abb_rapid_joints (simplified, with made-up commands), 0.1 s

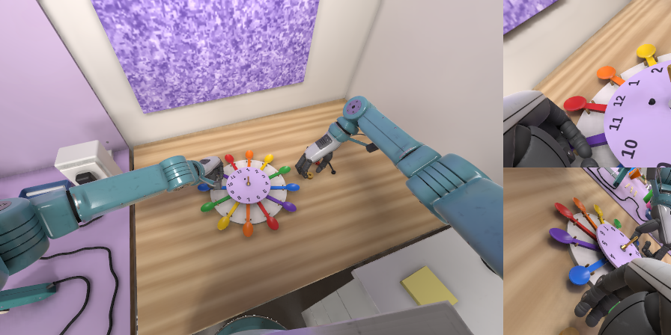R joints 57 29 -41 46 85 -88 -97, 528 -270 30, 0 -1 -100, -15 99 -1, 33, tips 15 23 124, 24 71 125, 6 71 125. L joints 65 22 -90 78 33 -39 66, 552 23 5, -1 -23 -97, -96 27 -6, 0, tips 18 -37 105, 19 -56 107, 7 -44 74. Torso joints 328. Base. Head -9 51. Camera 133 -12 579, 62 -10 -78, -15 -99 0
T_ROB_R: MoveAbsJ [57.3,29.1,-41.3,46.3,85.0,-87.5,-96.5], v10, fine, tool0;
T_ROB_R: g_MoveTo 32.5;
T_ROB_R: Set_thumb [15.3,23.5,124.1];
T_ROB_R: Set_index [23.6,70.7,125.1];
T_ROB_R: Set_middle [6.1,71.4,125.3];
T_ROB_L: MoveAbsJ [64.8,22.1,-89.7,78.3,32.6,-39.1,66.4], v10, fine, tool0;
T_ROB_L: g_MoveTo 0.0;
T_ROB_L: Set_thumb [17.8,-37.3,105.2];
T_ROB_L: Set_index [18.6,-56.4,107.5];
T_ROB_L: Set_middle [6.6,-43.8,74.4];
Set_torso [328.5];
Set_base [0.0,0.0,0.0];
Set_head [-8.9,51.0];

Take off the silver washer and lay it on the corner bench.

T_ROB_R: MoveAbsJ [58.1,29.9,-40.9,48.5,85.2,-89.2,-94.4], v100, fine, tool0;
T_ROB_R: g_MoveTo 34.6;
T_ROB_R: Set_thumb [15.4,22.7,124.1];
T_ROB_R: Set_index [23.6,71.2,125.0];
T_ROB_R: Set_middle [6.1,71.8,125.2];
T_ROB_L: MoveAbsJ [62.8,21.5,-90.0,76.0,30.1,-37.3,67.1], v150, fine, tool0;
T_ROB_L: g_MoveTo 6.7;
T_ROB_L: Set_thumb [13.8,-29.0,110.7];
T_ROB_L: Set_index [17.7,-57.5,108.0];
T_ROB_L: Set_middle [6.4,-44.1,74.2];
Set_torso [327.5];
Set_base [0.2,0.1,0.0];
